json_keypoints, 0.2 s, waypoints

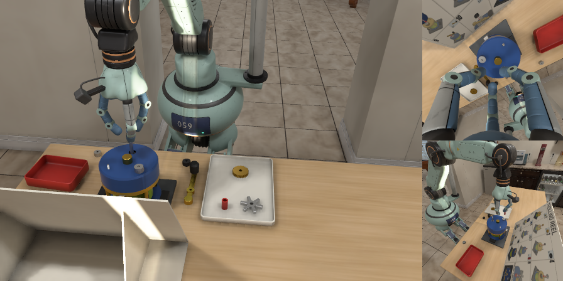R 572 22 220, -1 -2 -100, -84 -54 1, 28, tips 0 -22 147, 19 11 147, -19 11 147. Base. Camera 1197 334 661, -80 -18 -57, -22 98 0
{"arm": {"points": [573.1, 23.7, 340.3, 592.6, 34.9, 220.0, 551.9, 8.6, 220.7], "thumb": [0.0, -22.2, 146.8], "index": [19.4, 11.1, 146.7], "middle": [-19.0, 11.0, 146.8]}, "base": [0.0, 0.0, 0.000]}

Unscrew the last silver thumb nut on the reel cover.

{"arm": {"points": [589.4, 42.4, 319.1, 612.0, 49.9, 199.0, 566.5, 33.2, 199.2], "index": [19.0, 11.1, 146.7], "middle": [-18.8, 10.9, 146.8]}}
